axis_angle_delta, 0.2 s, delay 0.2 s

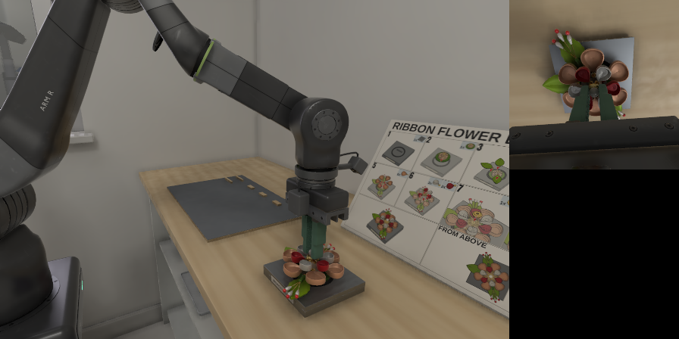R 556 -235 69, 0 0 -100, 0 -100 0, 13. Base. Camera 247 -601 346, 45 85 -27, 88 -47 -1

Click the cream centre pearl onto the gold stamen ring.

position: 0.0 0.0 -0.1; rotation: 0.83 0.56 -0.02 0.3; gripper: 2.8
base: 0.0 0.0 0.0
